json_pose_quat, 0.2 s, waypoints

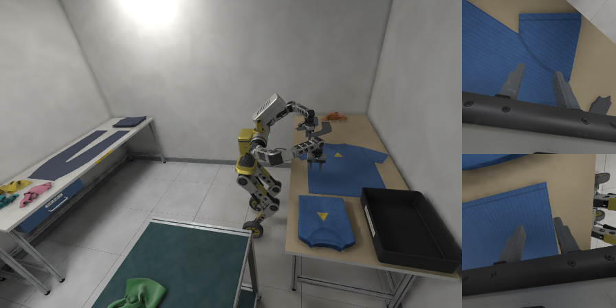R 452 -295 980, -1 0 -100, -100 1 1, 46. L 421 145 981, 0 0 -100, -33 95 0, 46. Base. Camera 316 -1528 1913, -28 80 -54, 96 25 -13
{"right": {"position": [0.452, -0.295, 0.980], "rotation": [0.001, 0.705, -0.709, -0.003], "gripper": 0.046}, "left": {"position": [0.421, 0.145, 0.981], "rotation": [0.001, 0.165, -0.986, 0.001], "gripper": 0.046}, "base": [0.000, 0.000, 0.000]}

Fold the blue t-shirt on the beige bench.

{"right": {"position": [0.461, -0.298, 0.966], "rotation": [0.000, 0.705, -0.709, -0.002]}, "left": {"position": [0.436, 0.165, 0.967], "rotation": [0.001, 0.238, -0.971, 0.001]}}
